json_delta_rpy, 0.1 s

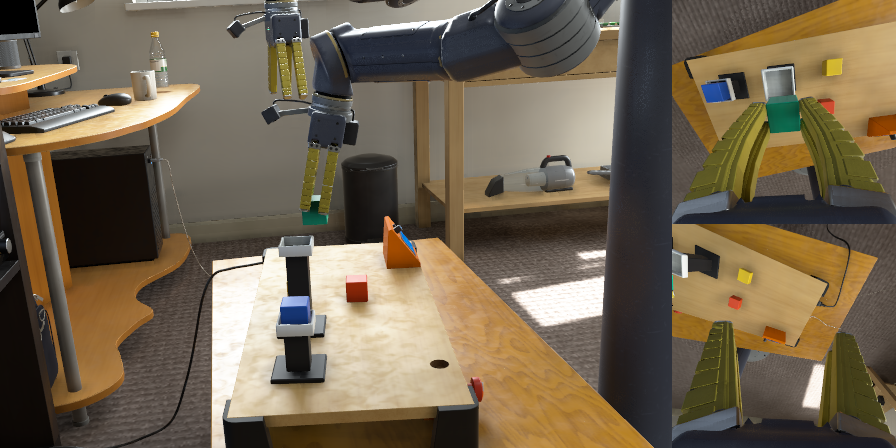R 656 -189 444, 0 0 -100, 20 -98 0, 110. L 622 99 298, 21 -2 -98, -11 -99 0, 37. Camera 653 1216 594, -5 -96 -29, -100 7 -5

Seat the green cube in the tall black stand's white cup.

{"left": {"position": {"x": 9.9, "y": 1.3, "z": -6.9}, "grip": 0.26}}
